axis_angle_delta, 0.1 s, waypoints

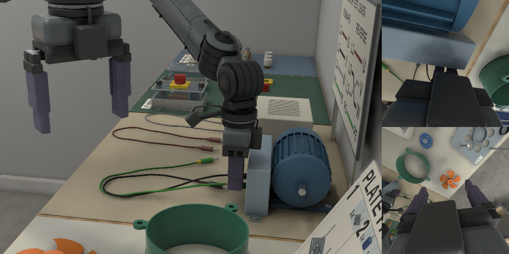R 340 -280 302, 0 0 -100, -42 -91 0, 94. L 387 100 57, 0 0 -100, 34 -94 0, 11. Base. Camera 754 -745 513, -46 82 -35, 87 49 1

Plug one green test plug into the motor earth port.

right position: 0.0 0.0 -0.1; rotation: 0.18 0.12 0.98 0.9
left position: 0.0 0.0 0.0; rotation: -0.09 0.98 -0.19 0.3; gripper: 2.3
base: 0.0 0.0 0.0
